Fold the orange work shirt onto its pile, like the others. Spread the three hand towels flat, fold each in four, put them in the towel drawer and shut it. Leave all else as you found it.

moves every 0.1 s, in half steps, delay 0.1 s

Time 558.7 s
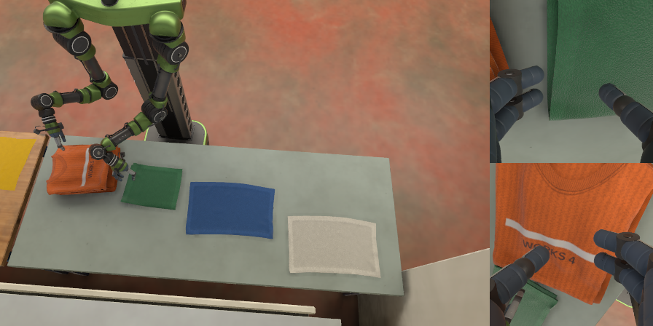C566 R274892445498597475460522589040t500471645i512528646m488528646e318887532 L349932415508597479599489489050t500534645i512467647m488466647e392875488

hold
hold
hold
hold
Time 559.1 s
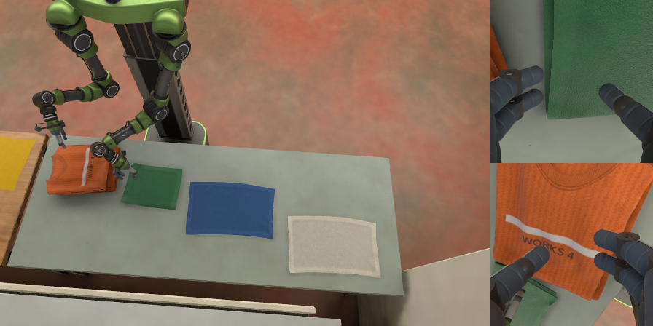C566 R276890447497597474459523589040t500471645i512528646m488528646e318887532 L350931417508597478599490489050t500534645i512467647m488466647e392875488

hold
hold
hold
hold
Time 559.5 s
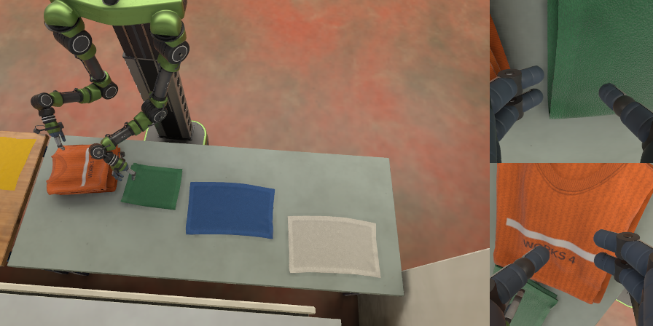C566 R275891446497597474459522589040t500471645i512528646m488528646e318887531 L349931416508597478599489489050t500534645i512467647m488466647e392875488

hold
hold
L500502500
L504508502
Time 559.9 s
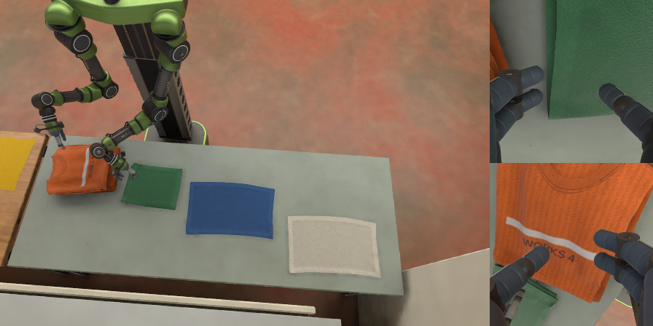C566 R275891446497597474459522589040t500471645i512528646m488528646e318887531 L350932416508597478599489489050t500534645i512467647m488466647e392875488

L505518503
L508532502
L509542500
L511548501500498500500
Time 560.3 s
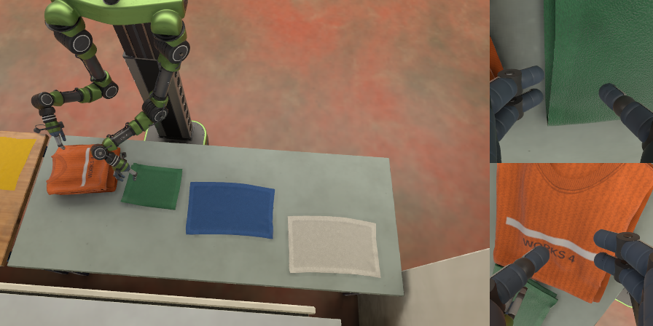C566 R275891447497597474459522589040t500471645i512528646m488528646e318887531 L350937416508597478599489489050t500534645i512467647m488466647e392875488

L509550500
L509542500
L506532501
L505518503
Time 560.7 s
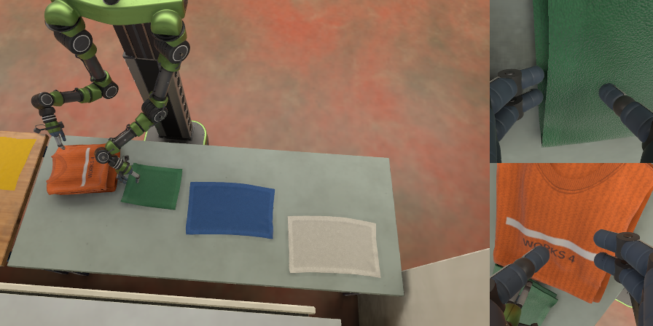C566 R275891446497597474459522589040t500471645i512528646m488528646e318887531 L352945416508597479599489490050t500534645i512467647m488466647e392875487

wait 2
Li500499500
L504502502
hold
L504504500
Lt500497500i500502500m500503500
Lt500494499i500504500m500504499
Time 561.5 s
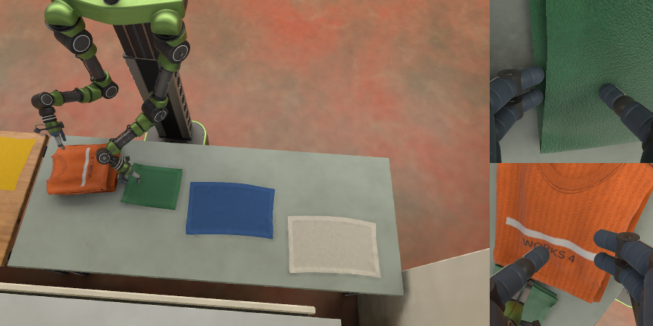C566 R275891447497597474459522589040t500471645i512528646m488528646e318887531 L352946416508597479599490490050t500534645i512467646m488467647e392875487

L506504501t500497500i500503500m500503500
L509502500t500496499i500503500m500503499
Lt500489498i500509499m500509499
L508502502t500496501i500504501m500504501
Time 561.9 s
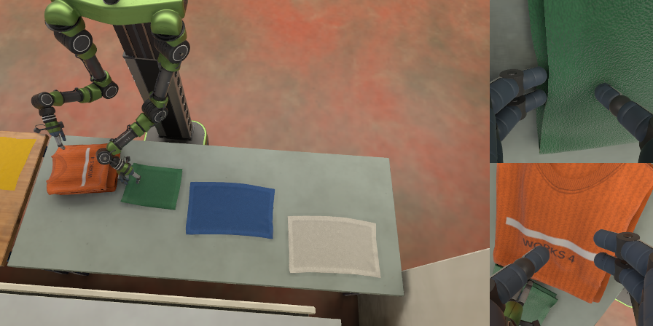C566 R275891447497597474459522589040t500471645i512528646m488528646e318887531 L352946416508597479599490490040t500528644i512471646m488471646e392875487

L508502502t500497501i500503501m500504501
L508500502t500502501m500500501
L509502500t500490497i500507499m500508498
L509504500t500480492i500515496m500516495
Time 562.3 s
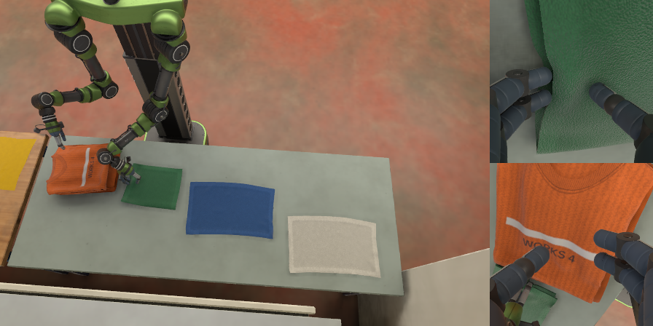C566 R275891447497597474459522589040t500471645i512528646m488528646e318887531 L353946416508597479599490490032t500524645i512475646m488475647e393875487

L509504500t500474489i500520494m500521493
L508502502t500480491i500517494m500517494
L506500501t500487495i500513496m500512496
L506500501i500512497m500511497
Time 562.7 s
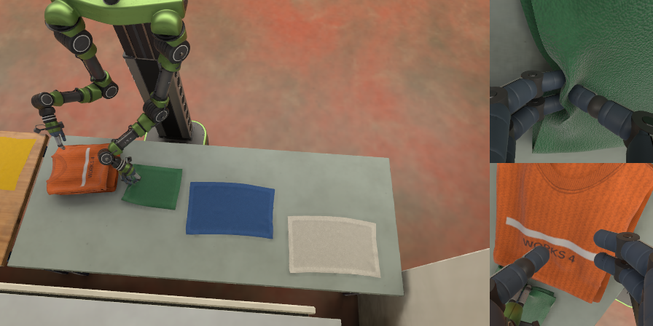C566 R275891446497597474459522589040t500471645i512528646m488528646e318887531 L354947416508597479599489490000t500506638i512488642m488490642e394875488

L507502499t500489496
L509504500t500488495i500512496m500512496
L510504499t500487494i500513495m500512495
L509504500m500513495
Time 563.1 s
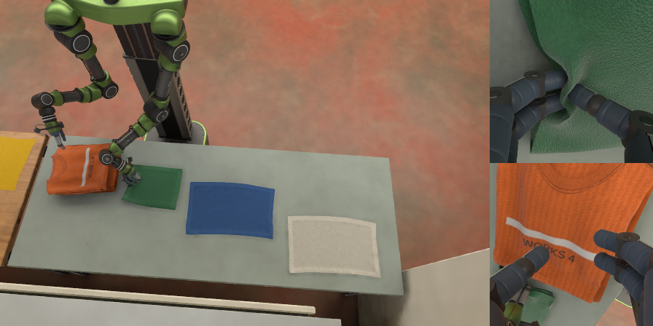C566 R275891447497597474459522589040t500471645i512528646m488528646e318887531 L355947415508597478599489490000t500505640i512489643m488490644e394876488

Lt500487494
Li500513495
Lt500486493
Li500514495m500514494
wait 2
L508492502500500504500
L513480500500500509500
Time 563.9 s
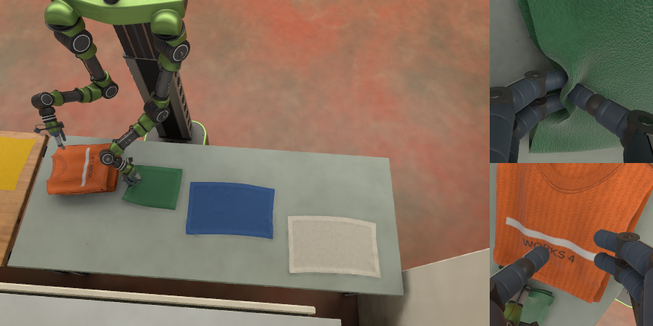C566 R275891447497597474459522589040t500471645i512528646m488528646e318887531 L356947415507597479599490490000t500505640i512490644m488490644e395876488

L521462500500498516500t500485493i500514494
L526448498501498523500m500514494
L530440500503500529500
L532442499503500531500t500485492i500515493m500515493
